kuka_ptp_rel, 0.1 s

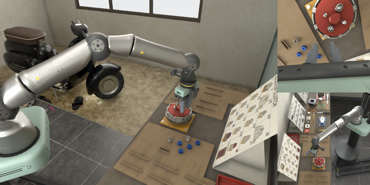R joints -8 64 -30 52 29 70 53, 736 -50 910, 0 0 -100, 94 34 0, 28. Torso joints 542. Base. Camera 289 -691 1506, 28 78 -56, 94 -35 -3

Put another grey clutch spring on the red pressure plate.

PTP_REL {A1 2.54, A2 -0.43, A3 2.57, A4 1.69, A5 -2.07, A6 -2.12, A7 -13.50}
